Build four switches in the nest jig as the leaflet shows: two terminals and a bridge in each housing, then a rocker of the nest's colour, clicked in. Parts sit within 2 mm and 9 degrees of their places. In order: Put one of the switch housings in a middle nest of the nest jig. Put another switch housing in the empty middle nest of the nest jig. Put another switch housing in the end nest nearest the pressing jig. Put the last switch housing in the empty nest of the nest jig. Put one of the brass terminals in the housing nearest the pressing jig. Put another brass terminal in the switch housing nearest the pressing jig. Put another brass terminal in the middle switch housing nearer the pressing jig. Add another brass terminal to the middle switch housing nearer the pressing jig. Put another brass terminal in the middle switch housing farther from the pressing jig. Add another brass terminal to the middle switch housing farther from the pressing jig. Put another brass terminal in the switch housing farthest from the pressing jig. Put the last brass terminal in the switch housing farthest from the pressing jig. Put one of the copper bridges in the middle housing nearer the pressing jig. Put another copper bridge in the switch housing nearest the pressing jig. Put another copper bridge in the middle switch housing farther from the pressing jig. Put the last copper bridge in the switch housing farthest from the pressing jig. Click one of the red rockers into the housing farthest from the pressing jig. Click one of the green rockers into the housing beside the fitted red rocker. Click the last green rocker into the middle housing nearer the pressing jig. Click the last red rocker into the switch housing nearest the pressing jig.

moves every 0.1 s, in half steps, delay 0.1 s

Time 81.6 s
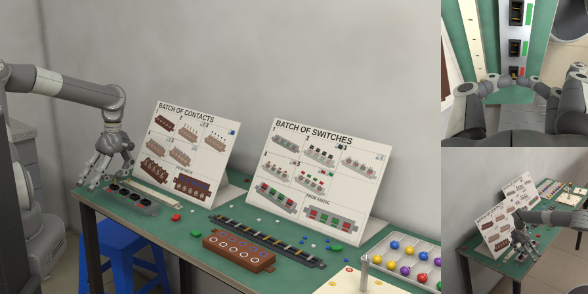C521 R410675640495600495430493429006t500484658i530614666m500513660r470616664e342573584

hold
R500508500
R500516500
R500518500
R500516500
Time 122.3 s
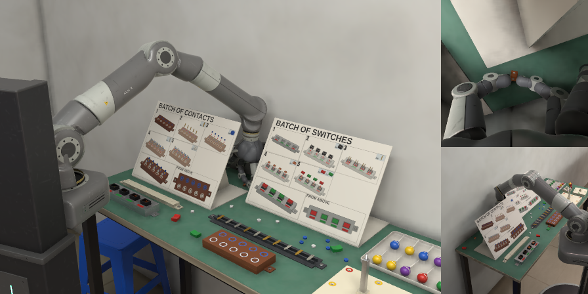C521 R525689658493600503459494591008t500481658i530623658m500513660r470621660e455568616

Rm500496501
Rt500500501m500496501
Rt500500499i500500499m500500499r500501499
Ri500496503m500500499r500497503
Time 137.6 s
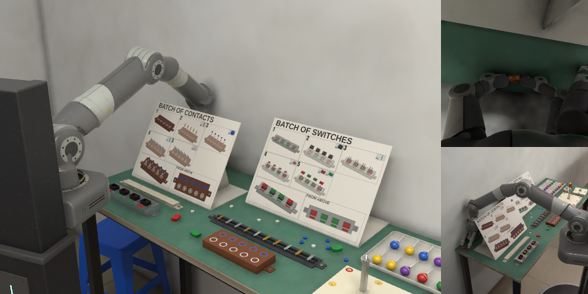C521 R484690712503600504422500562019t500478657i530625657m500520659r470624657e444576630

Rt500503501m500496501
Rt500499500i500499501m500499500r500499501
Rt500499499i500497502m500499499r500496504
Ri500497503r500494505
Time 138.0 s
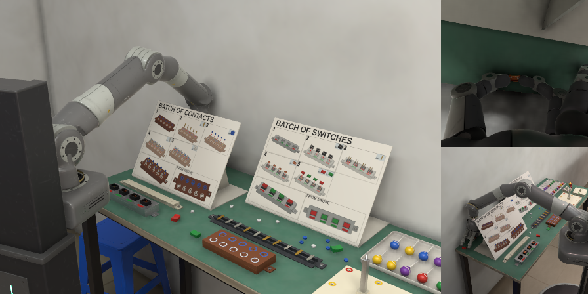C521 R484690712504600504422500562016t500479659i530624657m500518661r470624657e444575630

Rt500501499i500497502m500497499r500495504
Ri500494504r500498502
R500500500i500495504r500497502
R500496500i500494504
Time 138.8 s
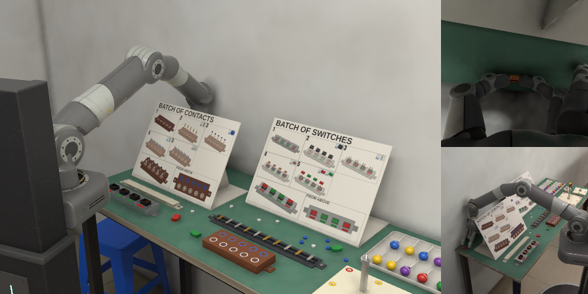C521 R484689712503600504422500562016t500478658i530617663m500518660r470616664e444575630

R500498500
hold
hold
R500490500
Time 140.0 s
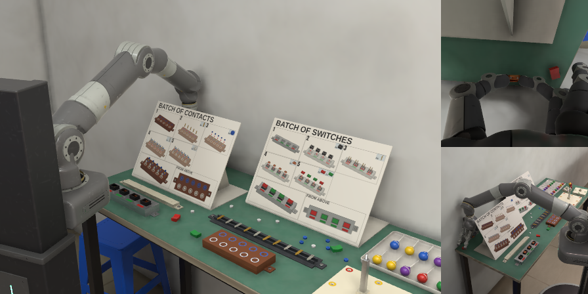C521 R473680717505600498431505572016t500478658i530615664m500518660r470616664e436572633

R416500519496552493500
R414496509500560490500
R418494500502568489500
R426496497502574489500
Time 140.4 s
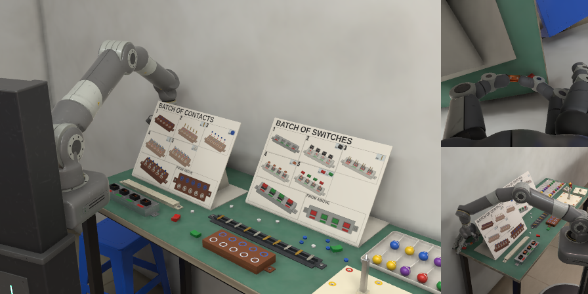C521 R454679720510599492468510594016t500478658i530615664m500518660r470616664e422571639

R433498493502578487500
R436500485500580488500
R436500474500576488500
R436500456500560490500
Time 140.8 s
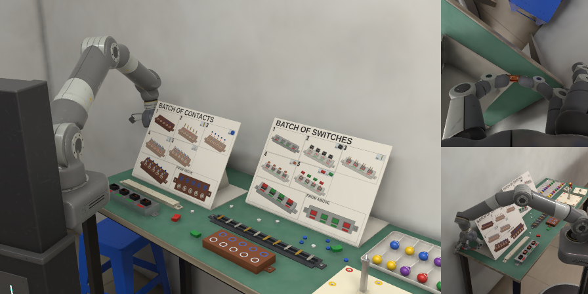C521 R439679717513598486528510595016t500478658i530615664m500518660r470616664e408568641

R432498438500542492500
R428496427501520496500
R427498421504498499500
R427500413507482503500
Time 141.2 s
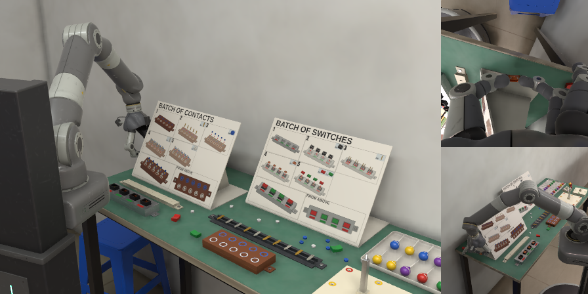C521 R423679703514598485552506585016t500478658i530615664m500518660r470616664e396557636

R425500405509474504500
R425500401509468506500
R427502401508464509500
R431506404506464509500
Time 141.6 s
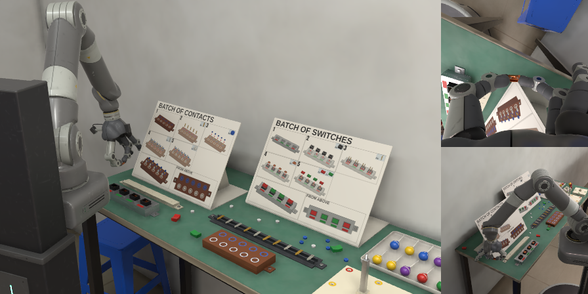C521 R409679685514599494536501593016t500478658i530615664m500518660r470616664e390540621

R437512411506468509500
R447520423506472509500
R459528441504478507500
R474534464501486504500
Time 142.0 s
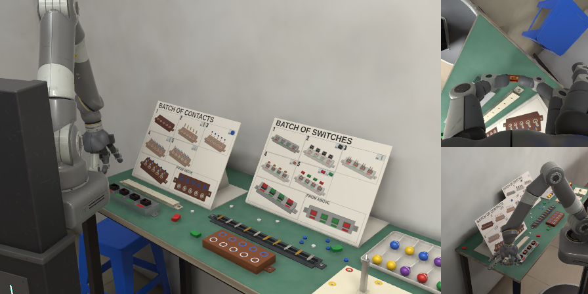C521 R394682664507600504509496600016t500478658i530615664m500518660r470616664e389531608

R489536484498494502500
R495530495
R500520498
R500510500
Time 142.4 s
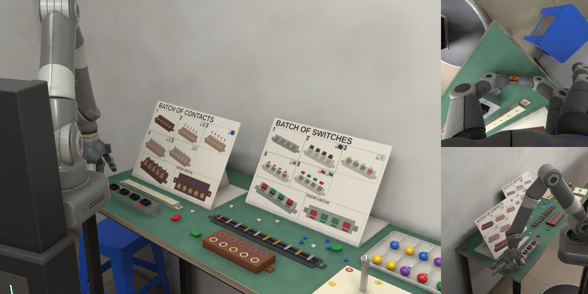C521 R391689661506600504504496600016t500478658i530615664m500518660r470616664e389533611

hold
R500500500
hold
Rt500501500m500498499
Rm500499500
Rt500499500m500501500
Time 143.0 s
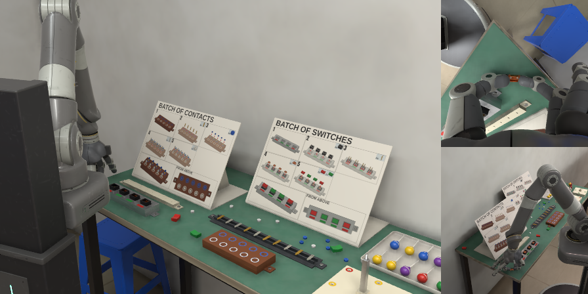C521 R391690661506600504505496600016t500479657i530615664m500518660r470616664e389534612

Rt500497500m500502500
Rt500496500m500504500
Rt500495500m500505500
Rt500494501i500504497m500506500r500504497
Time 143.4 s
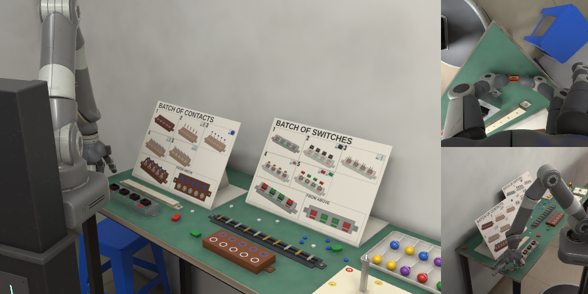C521 R391690661506600504505496600021t500476657i530615664m500521660r470616664e389534612

Rt500494501i500507495r500506495
Rt500495501i500507494r500507494
Rt500496501i500505496
Rt500497501
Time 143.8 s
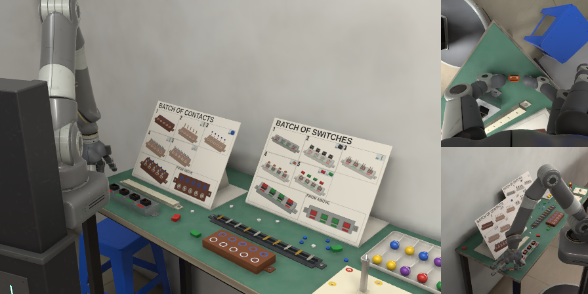C521 R391690661506600504505496600031t500471657i530622659m500525660r470622659e389533612

R500498500i500502498r500502498
hold
R500498500t500501500
Rt500502500
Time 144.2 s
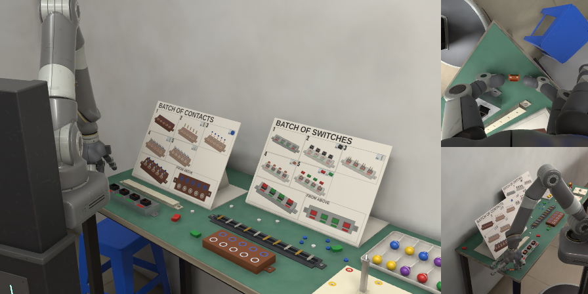C521 R391690661506600504505496600033t500469658i530624657m500526660r470624657e389533612

Rt500503500
hold
R500498500t500504500m500496500
R500490500t500505500m500495500
R502478500500496500500
R502464500500480500500t500499499m500499499
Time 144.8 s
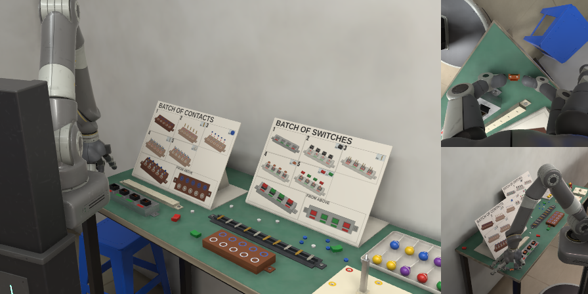C521 R391689661506600504505496600026t500474658i530624657m500523660r470625657e389533611

R502454500500460502500t500500499i500497503m500498499r500497503
R502444500500440502500t500502500i500501500m500499500r500501500
R502440498498426502500t500501500i500499501m500498500r500498501
R500444498498422502500i500496503m500498500r500498502
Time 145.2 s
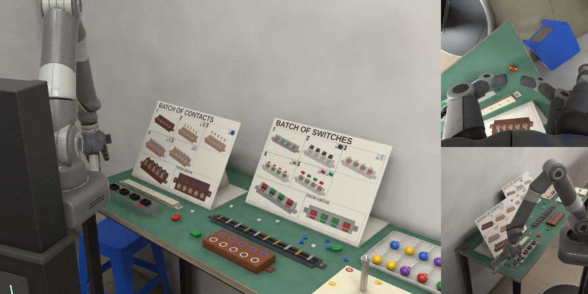C521 R391679661503600506475495597022t500475658i530624658m500520660r470624658e394527602

R500450500496422503500t500501500i500501500m500501500r500502498
R500474502496418503500m500501500
R498508502496414503500r500504496
R498536500496418503500t500501500
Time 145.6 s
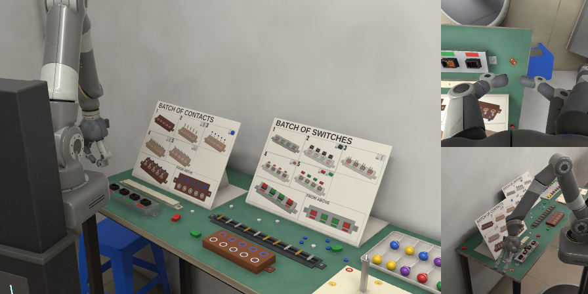C521 R391669661499600505429496570020t500476658i530622659m500520660r470622659e400524594

R500550502496428503500r500503497
R500548500498444500500
R500538500500462500500
R498522500500478500500
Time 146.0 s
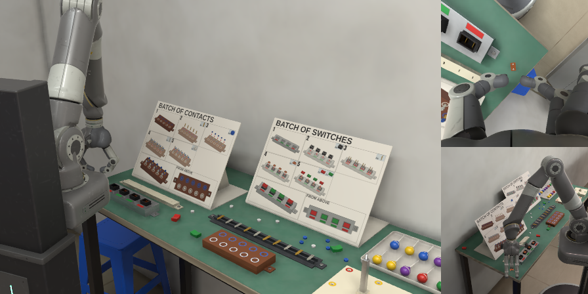C521 R391678661496600501401496514020t500477658i530624657m500520660r470622659e407529603

R500508500
hold
hold
R500516498500500500500r500502498
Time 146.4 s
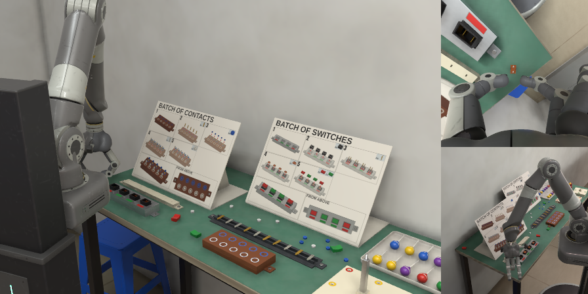C521 R390681661496600500400496504020t500477658i530624657m500520660r470622659e409531606

R500534498500498500500t500501499i500497503m500498499r500500499
R500536500t500502500i500501500m500498500r500502498
R500528500t500501500i500498502r500502498
R500518500t500501500i500497503m500499500r500502498
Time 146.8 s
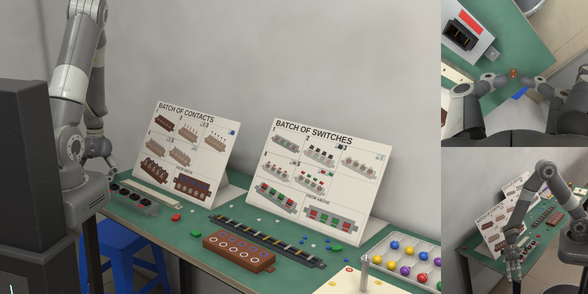C521 R390686660496600500400496503019t500477658i530624658m500520659r470620661e409534610

R500510500i500500499r500505496
R500504500i500501499m500499500r500503497
Ri500503497r500505495
Rt500501500i500503498m500500501r500505496
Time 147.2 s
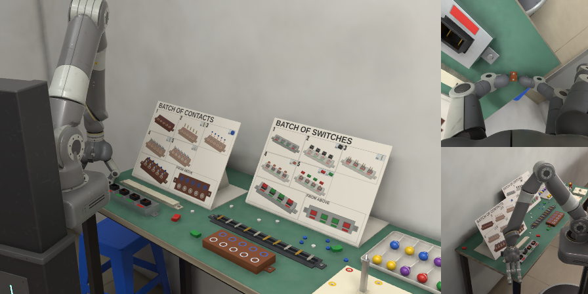C521 R390689660496600500400496503017t500478658i530621660m500519659r470620661e409535612

Rr500503497
Rt500504500m500496500r500505495
Rt500505500m500495500
Rt500505500m500495500
Rt500504500m500495500
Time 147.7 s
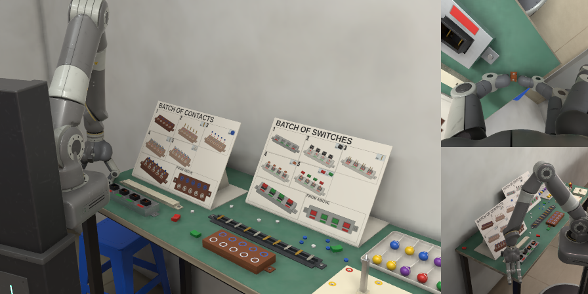C521 R390689660496600500400496503013t500480658i530625657m500517660r470619662e409535612

Rt500504500m500495500
Rt500499500m500499500
Rt500500499i500498502m500498498r500504497
Ri500496503r500502498
Rt500502499i500496503m500497499r500501499
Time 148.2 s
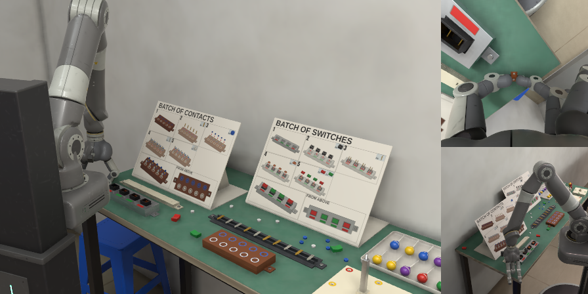C521 R390689660496600500400496503006t500483658i530625657m500513661r470619662e409535612

Ri500497503
R500498500i500495504r500496503
R500490500
R502480500500498500500
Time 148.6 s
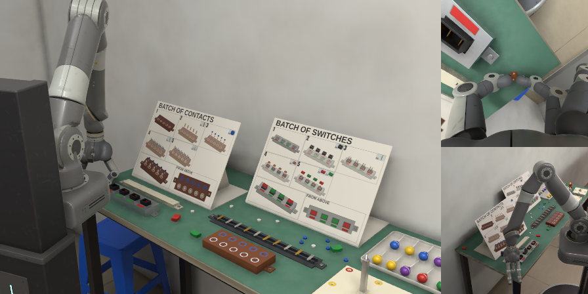C521 R390689660496600500400496503006t500483658i530620661m500512661r470620661e409535612

R505462495500486500500m500497498r500498502
R510448488500468500500
R528446470500448500500
R547454452500434498500i500499501r500501499
